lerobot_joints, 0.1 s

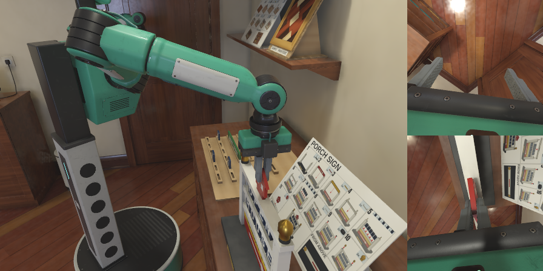R joints 54 135 -84 93 -65 69 -101, 88 -807 318, 0 0 -100, 82 -57 0, 7. L joints 128 69 -111 115 108 -98 44, 477 375 434, 0 0 -100, 0 100 0, 110. Torso joints 672. Base. Camera -369 -1130 705, 58 68 -44, 74 -67 -5
{"right_j1.pos": 54.4, "right_j2.pos": 135.0, "right_j3.pos": -84.5, "right_j4.pos": 93.2, "right_j5.pos": -64.9, "right_j6.pos": 69.3, "right_j7.pos": -100.5, "right_grip.pos": 7, "left_j1.pos": 127.9, "left_j2.pos": 69.2, "left_j3.pos": -110.9, "left_j4.pos": 114.6, "left_j5.pos": 108.0, "left_j6.pos": -98.1, "left_j7.pos": 44.2, "left_grip.pos": 100, "t1.pos": 671.9, "forward.pos": 0.0, "left.pos": 0.0, "turn_left.pos": 0.0}

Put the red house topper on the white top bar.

{"right_j1.pos": 54.6, "right_j2.pos": 134.8, "right_j3.pos": -85.2, "right_j4.pos": 93.4, "right_j5.pos": -65.1, "right_j6.pos": 68.6, "right_j7.pos": -100.4, "right_grip.pos": 0, "left_j1.pos": 127.9, "left_j2.pos": 69.2, "left_j3.pos": -110.9, "left_j4.pos": 114.6, "left_j5.pos": 108.0, "left_j6.pos": -98.1, "left_j7.pos": 44.2, "left_grip.pos": 100, "t1.pos": 671.9, "forward.pos": 0.0, "left.pos": 0.0, "turn_left.pos": 0.0}
